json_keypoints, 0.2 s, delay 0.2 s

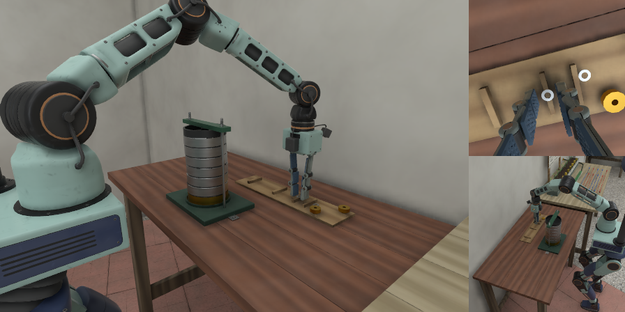R 611 -49 38, 0 0 -100, -1 -100 0, 26. Base. Camera -24 -561 373, 59 76 -27, 79 -62 -2
{"arm": {"points": [610.8, -48.8, 158.5, 611.1, -25.5, 38.5, 610.6, -71.5, 38.4]}, "base": [0.0, 0.0, 0.000]}

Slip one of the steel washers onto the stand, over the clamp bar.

{"arm": {"points": [610.1, -48.8, 154.0, 610.7, -25.6, 34.1, 610.1, -71.6, 34.0]}, "base": [0.0, 0.2, 0.000]}
